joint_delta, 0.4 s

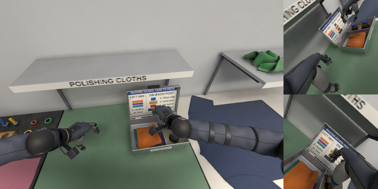R joints 57 43 -87 117 7 -61 76, 531 -82 175, 30 9 -95, 91 27 32, 45, tips 15 17 124, 24 76 125, 6 77 125, -10 40 66, -22 39 60. L joints 67 79 -99 133 29 -39 55, 415 242 173, 8 -5 -100, -90 43 -9, 70, tips 15 -4 124, 24 -90 125, 6 -89 125, -10 -41 66, -21 -39 60. Torso joints 804. Head 0 43. Camera 133 0 721, 73 0 -68, 0 -100 0

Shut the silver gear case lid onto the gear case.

R477523516533354513558501t500500500i500500500m500500500r500500501l500500500 L500500500500500500500501t500501500m500499500r500500500l500500500
